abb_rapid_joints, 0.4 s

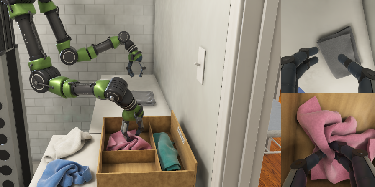R joints 28 10 87 31 -72 127, 540 -406 34, -1 0 -100, -93 -37 1, 0, tips 0 -6 145, 12 10 145, -12 9 147. L joints 9 11 102 27 -77 143, 590 248 133, 6 -3 -100, 86 -50 7, 40, tips 0 29 145, 12 -28 147, -12 -28 147. Torso joints 695. Base. Camera 494 -1484 602, 7 94 -32, 100 -7 1
T_ROB_R: MoveAbsJ [28.2,10.1,87.0,31.1,-71.8,126.7], vmax, fine, tool0;
T_ROB_R: g_MoveTo 0.0;
T_ROB_R: Set_thumb [0.0,-6.1,145.2];
T_ROB_R: Set_index [11.5,9.9,145.5];
T_ROB_R: Set_middle [-11.5,8.5,147.2];
T_ROB_L: MoveAbsJ [9.2,10.8,101.6,26.8,-76.9,143.0], vmax, fine, tool0;
T_ROB_L: g_MoveTo 39.7;
T_ROB_L: Set_thumb [0.0,28.9,145.4];
T_ROB_L: Set_index [11.5,-28.2,146.8];
T_ROB_L: Set_middle [-11.5,-27.6,146.9];
Set_torso [694.5];
Set_base [0.0,0.0,0.0];

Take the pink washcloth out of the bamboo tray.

T_ROB_R: MoveAbsJ [28.3,10.2,88.4,31.0,-73.1,127.4], vmax, fine, tool0;
T_ROB_R: Set_thumb [0.0,24.7,123.9];
T_ROB_R: Set_index [11.5,-12.2,134.4];
T_ROB_R: Set_middle [-11.5,-18.8,131.8];
T_ROB_L: g_MoveTo 39.6;
T_ROB_L: Set_thumb [0.0,29.0,145.4];
T_ROB_L: Set_index [11.5,-27.5,146.7];
T_ROB_L: Set_middle [-11.5,-27.7,146.9];
